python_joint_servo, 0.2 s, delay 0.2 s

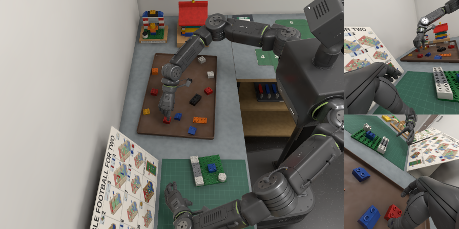R joints 83 46 -101 85 110 -42 -39, 567 -160 60, 0 0 -100, 41 91 0, 33, tips 13 8 104, 12 70 105, 6 37 62, -8 34 55, -18 33 50. L joints 89 36 -140 48 -162 -69 -85, 577 228 66, -28 -51 -81, -56 78 -30, 81, tips 13 10 103, 18 -89 104, 3 -90 105, -11 -90 102, -24 -88 86. Torso joints 678. Base. Camera 626 634 1093, -5 -61 -79, -99 14 -5
right.servo_j([1.450, 0.797, -1.764, 1.477, 1.915, -0.726, -0.677])
right.gripper.move(0.033)
right.move_thumb(0.013, 0.008, 0.104)
right.move_index(0.012, 0.070, 0.105)
right.move_middle(0.006, 0.037, 0.062)
right.move_ring(-0.008, 0.034, 0.055)
right.move_little(-0.018, 0.033, 0.050)
left.servo_j([1.554, 0.623, -2.435, 0.831, -2.825, -1.202, -1.485])
left.gripper.move(0.081)
left.move_thumb(0.013, 0.010, 0.103)
left.move_index(0.018, -0.089, 0.104)
left.move_middle(0.003, -0.090, 0.105)
left.move_ring(-0.011, -0.090, 0.102)
left.move_little(-0.024, -0.088, 0.086)
torso.move(0.678)
base.move(0.000, 0.000, 0.000)

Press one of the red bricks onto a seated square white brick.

right.servo_j([1.420, 0.804, -1.722, 1.400, 1.966, -0.775, -0.792])
right.move_middle(0.006, 0.037, 0.061)
right.move_little(-0.017, 0.033, 0.050)
